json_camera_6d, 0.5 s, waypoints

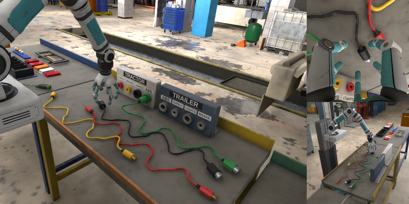R -261 -26 1239, -12 81 57, -54 -54 65, 92, tips 0 -54 147, 51 -16 147, 32 44 147, -32 44 147, -51 -17 147. Base. Camera 1493, 7 -89 -46
{"arm": {"position": [-0.261, -0.026, 1.239], "rotation": [-0.836, 0.226, -0.501, -0.536, -0.535, 0.653], "gripper": 0.092, "thumb": [0.000, -0.054, 0.147], "index": [0.051, -0.016, 0.147], "middle": [0.032, 0.044, 0.147], "ring": [-0.032, 0.044, 0.147], "little": [-0.051, -0.017, 0.147]}, "base": [0.000, 0.000, 0.000]}

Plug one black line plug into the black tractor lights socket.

{"arm": {"position": [-0.270, 0.012, 1.261], "rotation": [-0.811, 0.242, -0.533, -0.570, -0.532, 0.626], "gripper": 0.091, "thumb": [0.000, -0.054, 0.146], "index": [0.052, -0.016, 0.147], "middle": [0.032, 0.044, 0.147], "ring": [-0.031, 0.044, 0.147], "little": [-0.051, -0.017, 0.147]}, "base": [0.000, 0.000, 0.000]}
